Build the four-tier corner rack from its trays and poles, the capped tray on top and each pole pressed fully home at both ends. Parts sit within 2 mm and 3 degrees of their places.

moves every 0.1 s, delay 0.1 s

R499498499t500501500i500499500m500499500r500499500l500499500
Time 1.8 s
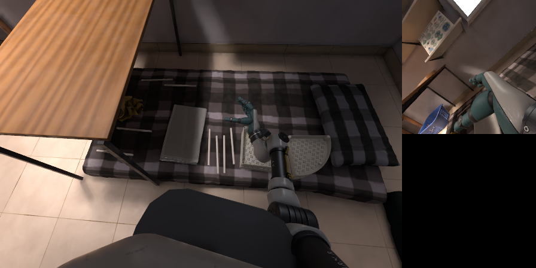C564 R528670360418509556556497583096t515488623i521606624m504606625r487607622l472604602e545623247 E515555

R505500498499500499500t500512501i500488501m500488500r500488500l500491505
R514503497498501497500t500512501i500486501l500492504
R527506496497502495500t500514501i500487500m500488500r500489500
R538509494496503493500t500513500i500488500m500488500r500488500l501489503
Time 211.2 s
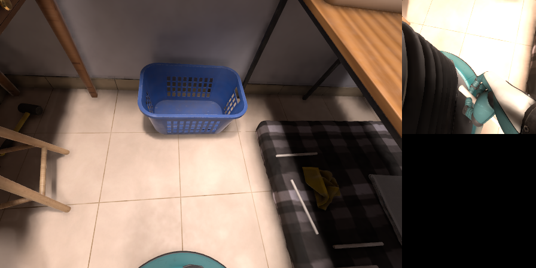C559 R554673209456567440499566575001t518536605i519558607m506545563r491542557l480538554e600574161 E484531

B425502543
R499499500 B427502542
B428502540
B430502539
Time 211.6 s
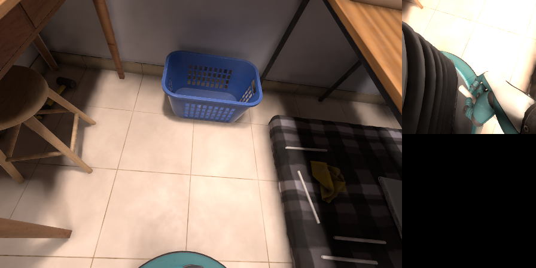C559 R554673209456567440499566575001t518536605i519558607m506545563r491542557l480538554e600574160 E484531

B433502538
B435502537
B438502535
B442502532
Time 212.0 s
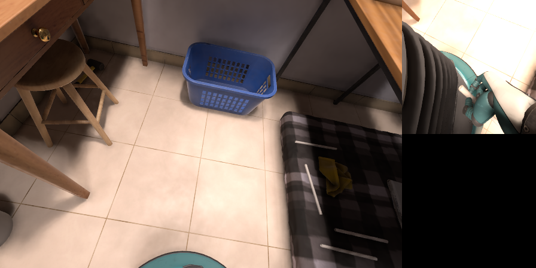C559 R554673209456567440499566575001t518536605i519558607m506545563r491542557l480538554e600574161 E484531

B446502530
B449502528
B454502526
B458502524
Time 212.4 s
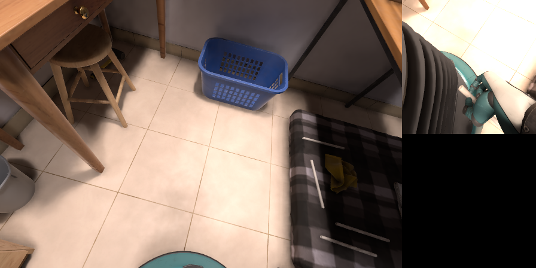C559 R554673209456567440499566575001t518536605i519558607m506545563r491542557l480538554e600574161 E484531

B463502522
B466501519
B472501516
B477501513
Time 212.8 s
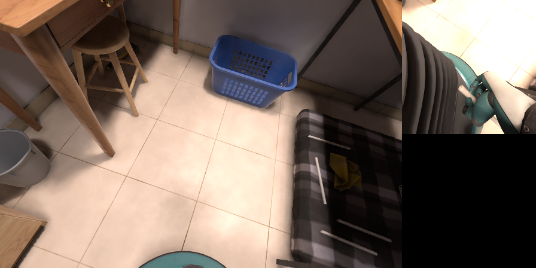C559 R554673209456567440499566575001t518536605i519558607m506545563r491542557l480538554e600574161 E484531

B482501510
B487501507
B493501504
hold
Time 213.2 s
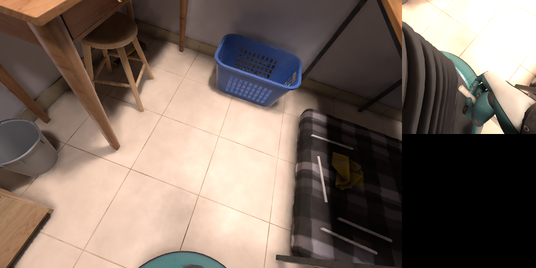C559 R554673210456567440499566575001t518536605i519558607m506545563r491542557l480538554e599574161 E484531

B499499500
B498496500
B496494500
B494491500
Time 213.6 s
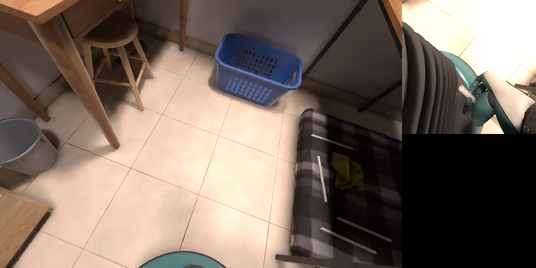C559 R554673209456567440499566575001t518536605i519558607m506545563r491542557l480538554e600574160 E484531

B493489500
B492487500
B491485500
B489483500
